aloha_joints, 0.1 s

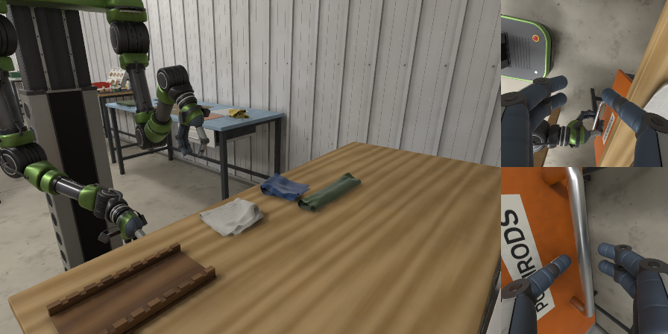R joints -23 -2 81 -104 -23 -73, 614 -84 749, 70 0 -71, -71 0 -70, 32, tips 0 -25 146, 12 24 147, -12 24 146. L joints -10 11 127 -10 -99 -169, 512 166 987, 0 0 -100, 99 10 0, 41, tips 0 29 145, 12 -28 146, -12 -29 146. Torso joints 598. Base. Camera 1307 -413 1279, -65 68 -34, 73 68 -1
[-0.169, 0.194, 2.225, -0.172, -1.735, -2.958, 0.32, 0.000, 0.029, 0.145, 0.012, -0.028, 0.146, -0.012, -0.029, 0.146, -0.399, -0.036, 1.407, -1.813, -0.408, -1.275, 0.25, 0.000, -0.025, 0.146, 0.012, 0.024, 0.147, -0.012, 0.024, 0.146, 0.598, 0.000, 0.000, 0.000]

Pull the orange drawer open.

[-0.169, 0.194, 2.225, -0.172, -1.734, -2.958, 0.32, 0.000, 0.030, 0.145, 0.012, -0.029, 0.146, -0.012, -0.029, 0.146, -0.399, -0.036, 1.407, -1.813, -0.408, -1.275, 0.17, 0.000, -0.019, 0.146, 0.012, 0.019, 0.147, -0.012, 0.019, 0.146, 0.598, 0.000, 0.000, 0.000]
